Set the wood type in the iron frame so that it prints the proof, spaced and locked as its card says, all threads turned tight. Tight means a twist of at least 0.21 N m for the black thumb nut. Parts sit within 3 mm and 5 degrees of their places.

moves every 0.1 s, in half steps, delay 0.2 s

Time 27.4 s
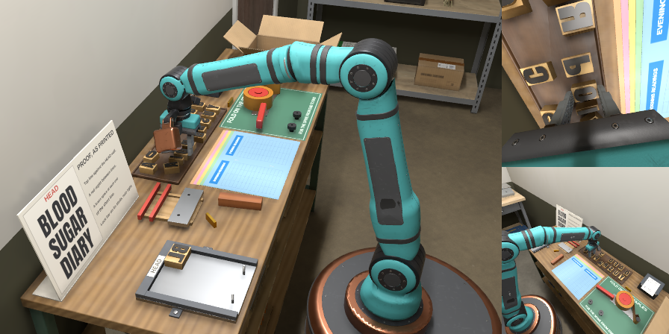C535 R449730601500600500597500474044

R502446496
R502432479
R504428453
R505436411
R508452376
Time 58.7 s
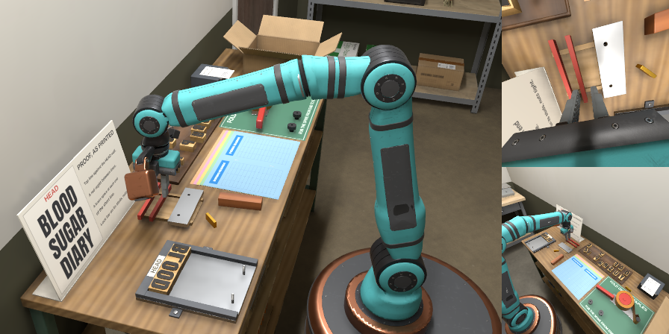C535 R442720536500600499598500479021

R501514507
hold
R501500498
hold
hold
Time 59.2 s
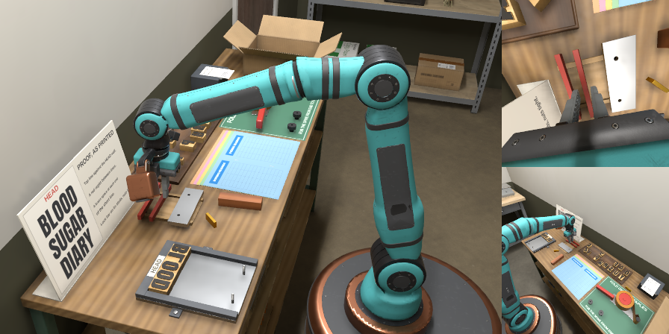C535 R441725541500600500598500479021

R503498499
hold
hold
hold
hold
R502498496
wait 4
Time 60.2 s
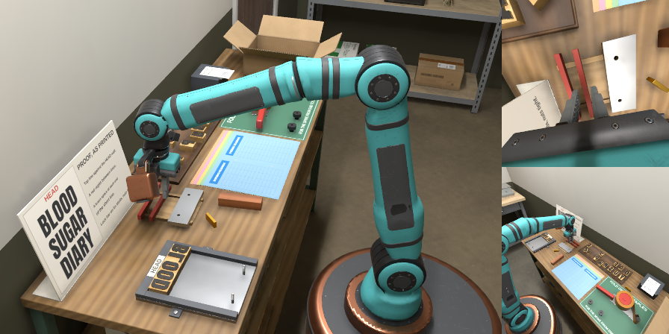C535 R441725540500600500598500479021

R503504499
R502514501
R502522501
R502526501
R503522499
R501516498
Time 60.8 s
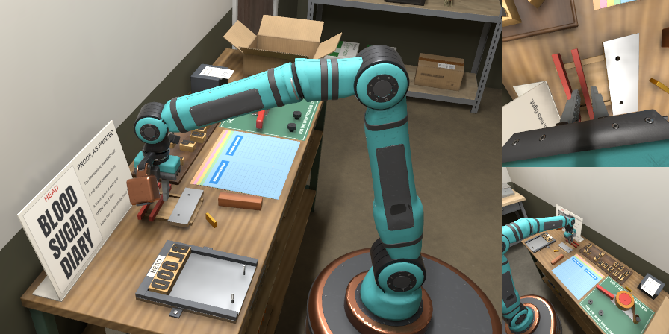C535 R441728541500600500598500479021

hold
R501502498500500500479
hold
hold
hold
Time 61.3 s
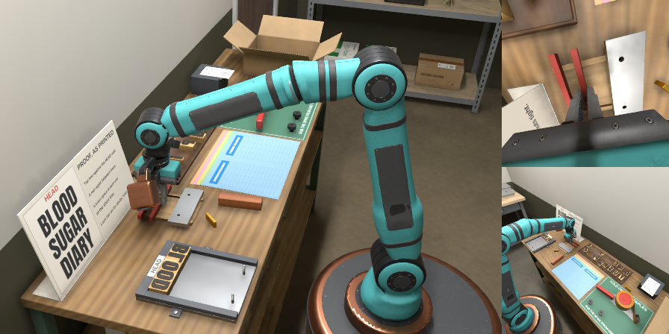C535 R441731540500600500598500479009

R502496501
R502488501
R503480499
R503468499
R502456496
R506436488500498500500
R514420469500496500500
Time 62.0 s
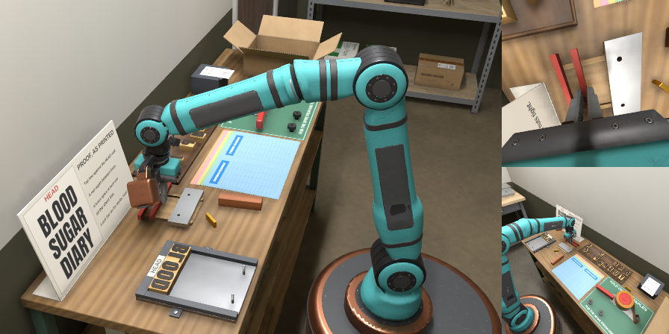C535 R441729540500600500598500479009

R531424431500492500500
R544442392500488500500
R557470363500486500500
R562484349500486500500
R564494344498486499500
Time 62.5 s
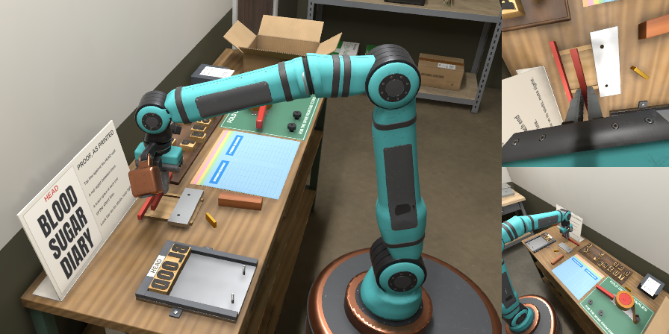C535 R445715531500600500599500483009

R564496344498484499500
R564500344498484499500
R565504347498484499500
R561514356498486499500
R555526371498486499500
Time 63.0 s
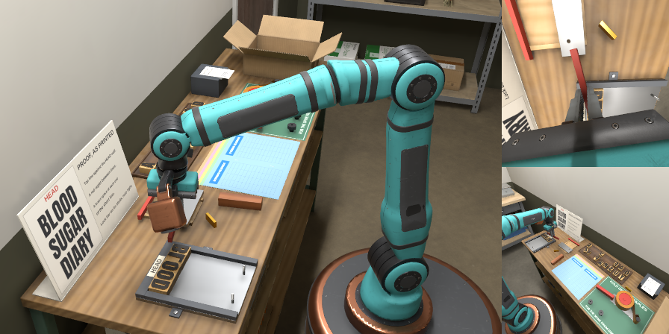C535 R458713499500600501600500494009

R539538406
R526548441497494501500
R511540474
R504526493
R503510499
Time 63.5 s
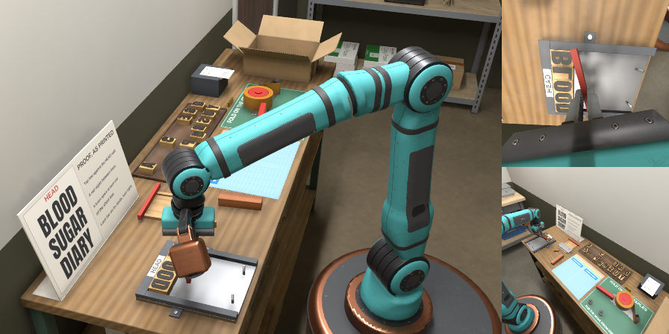C535 R468719474500600501600500502009

hold
R502500501
hold
hold
hold
hold
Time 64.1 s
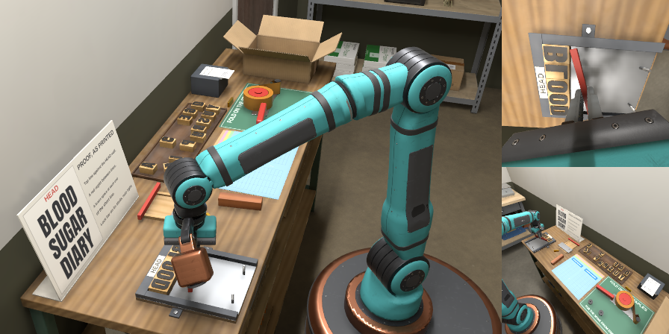C535 R469723473500600500600500503009

R501498503
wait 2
R501502503
R501510503
R501522503
R502530501
R502530501500502500500
R501526503500506500500
